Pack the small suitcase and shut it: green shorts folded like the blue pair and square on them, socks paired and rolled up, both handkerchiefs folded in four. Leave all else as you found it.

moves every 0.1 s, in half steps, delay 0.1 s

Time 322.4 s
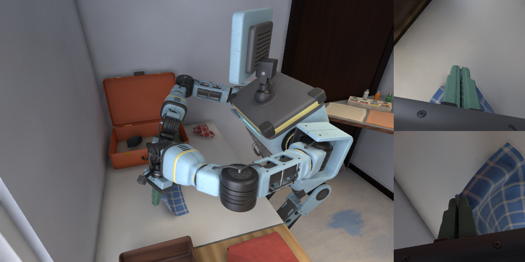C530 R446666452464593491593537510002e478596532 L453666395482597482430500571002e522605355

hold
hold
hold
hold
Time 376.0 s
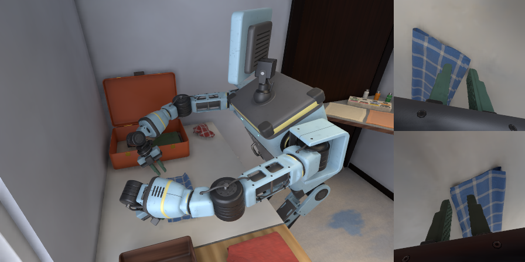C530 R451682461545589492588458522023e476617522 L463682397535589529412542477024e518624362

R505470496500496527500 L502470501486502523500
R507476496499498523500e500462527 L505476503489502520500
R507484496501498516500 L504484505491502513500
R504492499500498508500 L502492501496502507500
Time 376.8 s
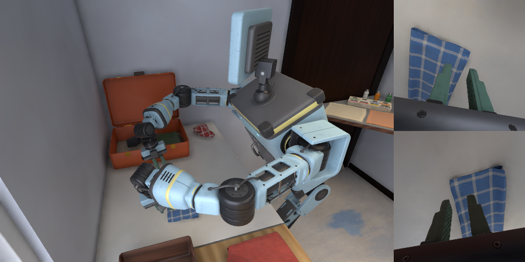C530 R452676460528596493593474525023e476609529 L464676398521596520407526476024e522618354

R513498500499510504500 L494496500499510502500
R524496503500518506500 L490494501500518506500
R537492505499526509500 L485492505499526509500
R545492503499532511500 L483492507497532511500
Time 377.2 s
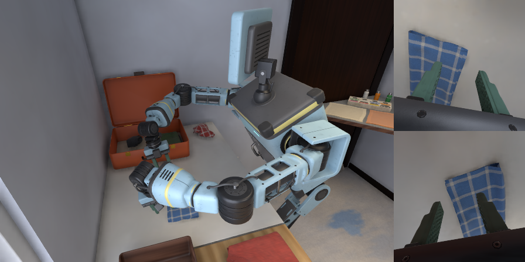C530 R457675460523597489597478513049e477607535 L462675398520597517403522487051e521617356

R548494498497534511500 L482492510497534511500
R546494494497534511500e509472531 L483494512497534511500e489488518
R546496494497536511500 L484496515498534513500e491488513
R543496491497536511500 L486496517498534513500e495492510
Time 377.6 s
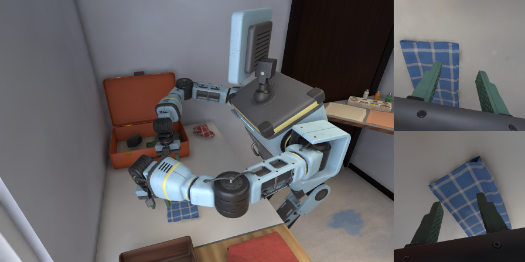C530 R467674459510598483598487488049e479601542 L458674401514598510402513512051e519615360

R541500490499536509500 L491500519499536509500e495498512
R538498486499536509500 L490500522499536509500e492496515
R539502484500536506500 L491504526500536508500
R538502480500536506500 L492502530500536506500
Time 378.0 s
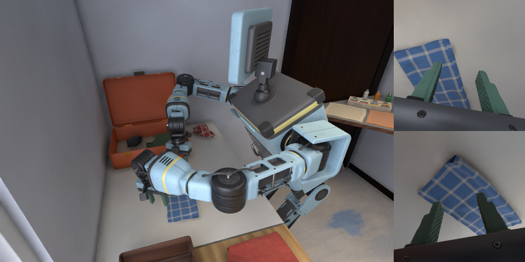C530 R476674457499598481592493462049e480597541 L456674405510599507408507538051e517615363

R539504476500536506500 L495502533500534506500
R540506473500538506500 L497504537500536506500
R539506469498538507500 L495506537500536506500
R532506469497536505500e497484451 L496508535499536504500
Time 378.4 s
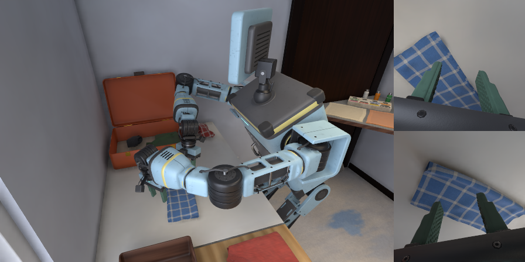C530 R485675451489598482579498439049e479595533 L455675413507600504421503562051e515615367

R527506471499536504500e498488446 L496508535501536504500
R521506473500536506500 L497508532502536506500
R515510473499538504500 L501510531500536506500
R510512470499538504500 L506512532500536506500
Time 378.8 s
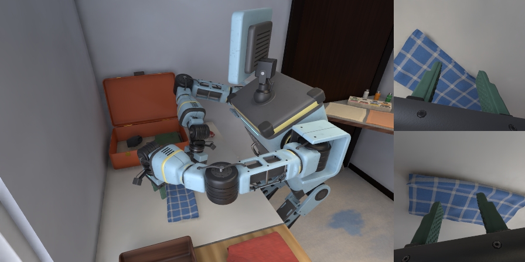C530 R489677445481597486559500420049e478593521 L455677420504600503441500581051e513617372

R503518470499536502500 L512518532499536504500e497500509
R501522470497536503500 L518522532497536505500
R496528474499536502500 L523528533497536505500
R491530476499536502500 L526532530499534502500
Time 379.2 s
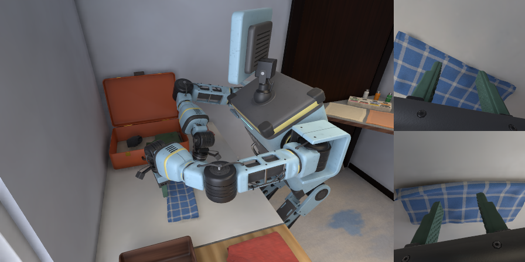C530 R490681439475596491536500407049e478597510 L459681427501600501465500594051e513618373

R490528480499530502500e503516463 L523528522499528502500
R490520486499520502500 L519520515499520502500
R494510494499510502500 L511510507501510502500
R498504499 L503504503500504500500
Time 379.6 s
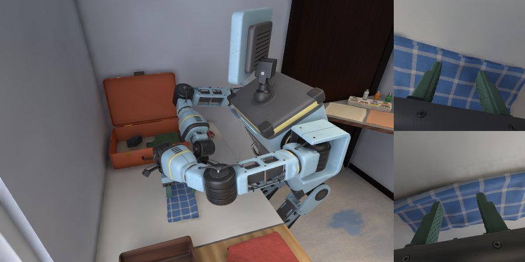C530 R488686436473596495520500402049e479600505 L463686431500600500480500598051e513620373

R498500501500500500500 L500500500
R500500500
R500502500 L499500498
R499510498 L499510498
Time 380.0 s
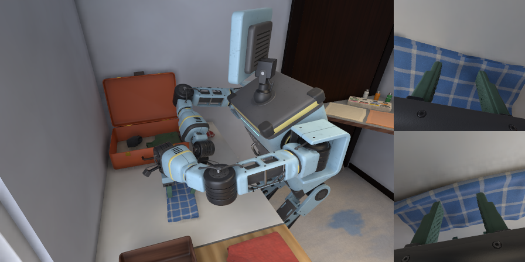C530 R487686436473596495520500402049e479600505 L463686431500600500481500598051e513620373

R495518497 L499522498500498500500
R495528497499498502500 L499534498
R498534499 L500538500
R498532501501500502500 L500534500
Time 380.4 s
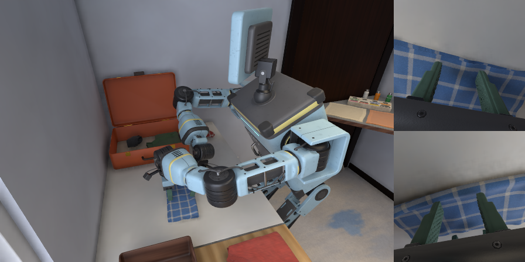C530 R487692435472596494520500402049e479604503 L463692430500600500480500598051e513624374

R498522501 L500526500
R500512500
L502508499
hold
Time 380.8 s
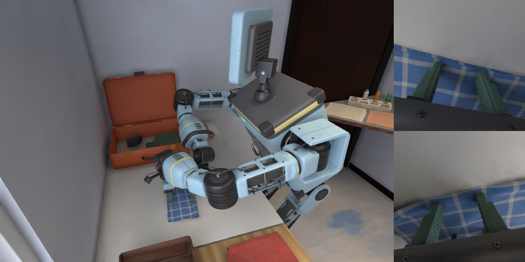C530 R487694435471595494520500402049e479606503 L463695430500600500480500598051e513625374

hold
R500508500502500499490 L502508499500500500490
R500508500502500499490 L500508500500500500490
R501508502502500499490 L499508498499500498490
R501508502502500499490 L499508498501500498490
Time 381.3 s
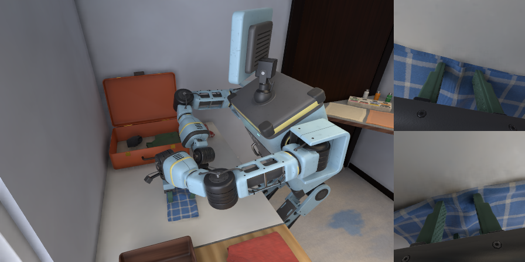C530 R487694435471595494520500402039e479606503 L463695430499600500480500598035e513625374

R499508502502500499490 L502508499502500499490
R499508502502500499490 L502508499500500500490
R499508502500500500490 L500508500499500498490
R499508504500500500490 L500508500499500498490
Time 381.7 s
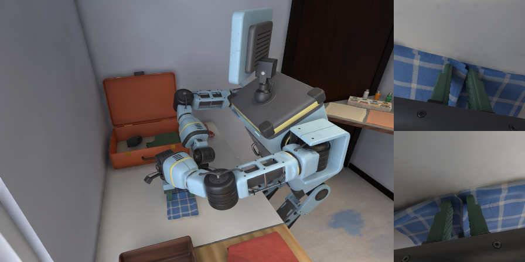C530 R487694435471595494520500402018e479606503 L463695430499600500480500598016e513625374

R499508504502500499491 L500508500500500500492
R501508502501500498494 L500508500500500500493
R500508500501500498495 L500510500502500499495
R500508500
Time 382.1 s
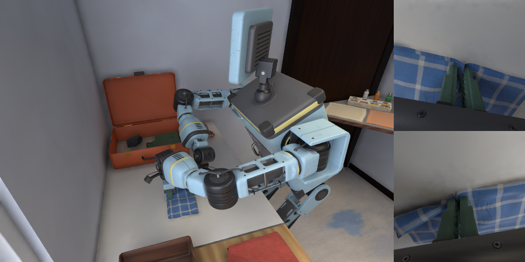C530 R487694435471595494520500402004e479606503 L463694430499600500480500598007e513625374

L500510500499500498500
hold
hold
hold
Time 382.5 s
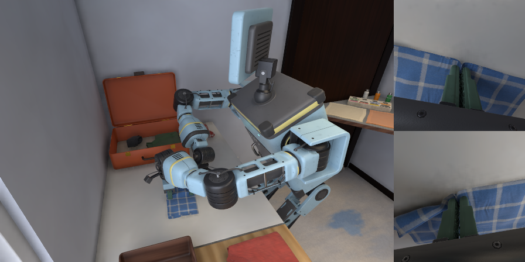C530 R487694435471596494520500402004e479606503 L463694430500600500480500598003e513625374

hold
L500510500502500499490
hold
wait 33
R500490500e502484499 L500492500
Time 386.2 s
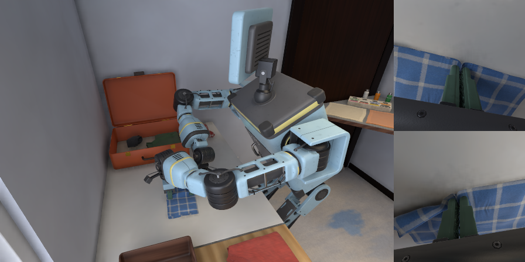C530 R487694435471596494520500402004e479606503 L463694430500600500480500598003e513625374

R500472500 L500474500
R500450500 L499450498e500466492
R502438501 L502436499
R502432501 L501430502
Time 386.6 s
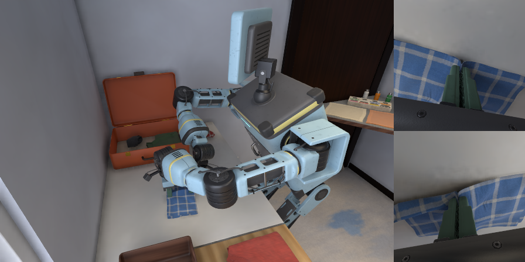C530 R487686435471596494520500402002e479599505 L463687430500600500480500598003e513619373

R502432499 L500432500
R500432500e508458512 L499432498
R502434499e508456514 L500434500
R502438501500496500500e508462514 L501438502500496500500
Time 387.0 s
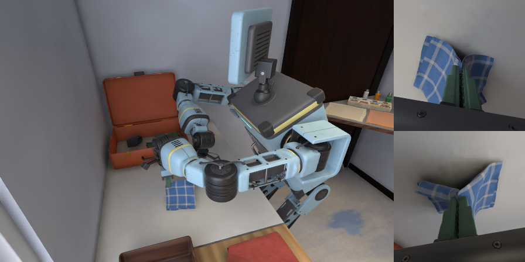C530 R487671435471596494520500402002e481591508 L463672430500600500480500598003e513612372

R502444501500492500500 L500444500500492500500
R501458502500482500500 L501458498500484500500
R499468504502474499500 L504468493500474500500
R500474508502470499500 L505474490500470500500
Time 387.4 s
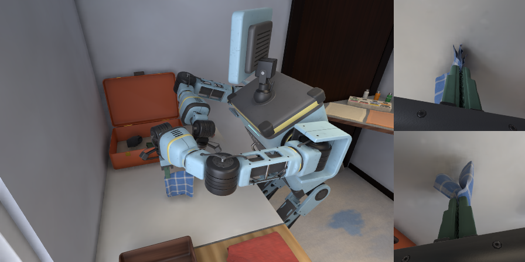C530 R487661436472596491530500404002e481586512 L463661430500600500471500596003e514607371

R500476513500470500500 L509476489500468500500e507480488
R498478515500468500500 L511478488500468500500
R496476516500468500500 L512478486500468500500
R496478516500470500500e502490539 L512478486499470498500
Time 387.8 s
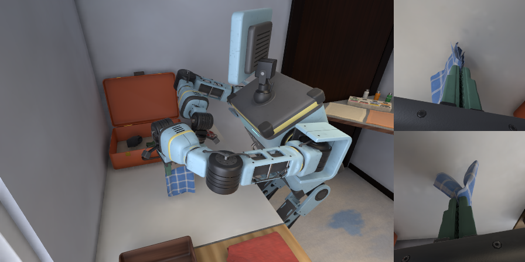C530 R487655438474596485551500414002e481585520 L465656427499600500449499586003e515604368

R497480518500470500500 L513478488499470498500
R499480517502470499500 L514480490500470500500
R498482515502470499500 L512482492501468502500
R497484511502470501500 L511484495501468504500
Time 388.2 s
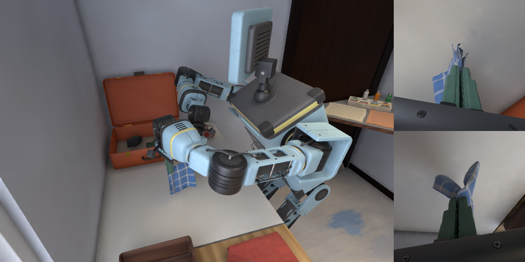C530 R486650442478596480569501428002e481584528 L468652425500600500431500572003e517601365

R497486509503468503500 L511486495501470504500
R497486509502468506500 L511486497502470506500
R495486512502470506500 L512486498502470506500e510486486
R493486511504470505500e503498511 L512486498502470506500e510484486
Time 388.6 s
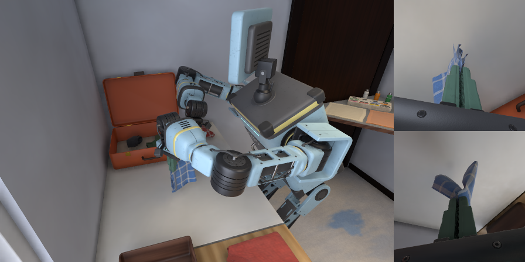C530 R485647444480595476584504446002e482585533 L470648424496600501416496554003e519599362

R493488511504470505500e504498520 L514486498501470504500e511486488
R493488511502470506500 L516488497503468503500e509488489
R493486511501470504500 L516486499504470505500
R490486509503470503500 L517486501502470506500
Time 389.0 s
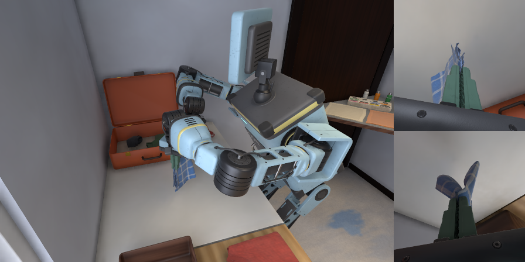C530 R484644446482595473594508466002e482585537 L474645424492600502406492534003e521596359

R490488509504470505500 L519488500501470504500
R490488509502470506500 L519488500501470504500
R490488509502470506500 L519488500502470506500
R492492509503476503500 L515490502501476504500
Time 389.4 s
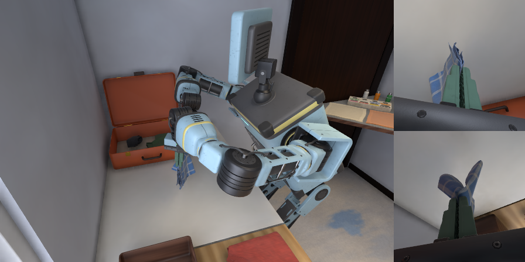C530 R481642448485595471599512489002e483587541 L478643424488599501401488512003e523594357

R494494506503484503500 L513494500501482502500
R495496504501492502500
hold
L499500498500500500500
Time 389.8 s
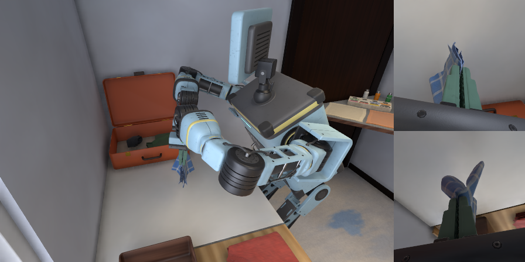C530 R480640449486595470599514499002e483587542 L480641424486599500401486501003e524593357

hold
hold
hold
hold
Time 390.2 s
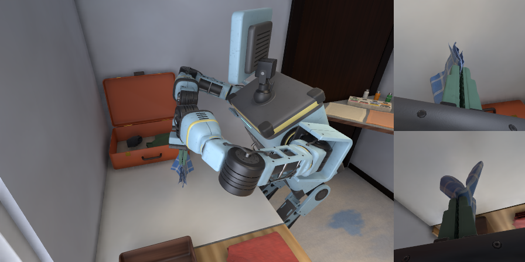C530 R480640449486595470599514499002e483587542 L480641425486599500401486501003e524593357

hold
hold
hold
hold
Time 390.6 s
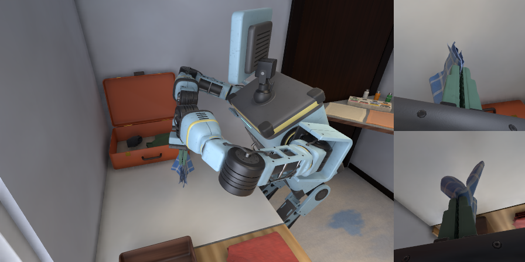C530 R480640449486595470599514499002e483587542 L480641425486599500401486501003e524593357

hold
hold
hold
hold
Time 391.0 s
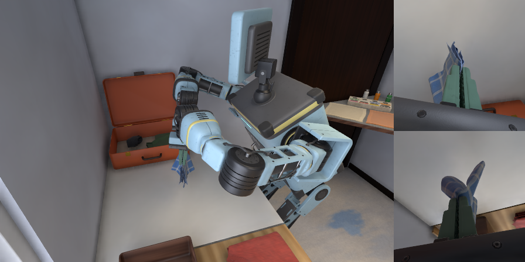C530 R480640449486595470599514499002e483587542 L480641425486599500401486501003e524593357

R480498496501494504500e501494498 L486498494499494504500
R458494492501488510500 L470494490499486509500
R440490487502482514500 L454490487500480513500
R426490485501478516500 L445488485501476516500e500488506
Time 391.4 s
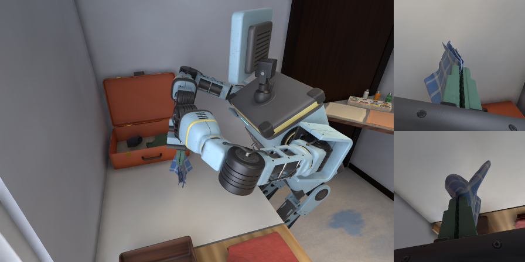C530 R472639447483594470598520508002e482587541 L474640423480598499402480492003e524593357

R421490482501476516500 L442488482501476518500
R419488481501474518500 L442488482500476519500
R419488481501476518500e494506481 L442490482499474517500
R418488479500476519500e495506483 L440490483499474517500
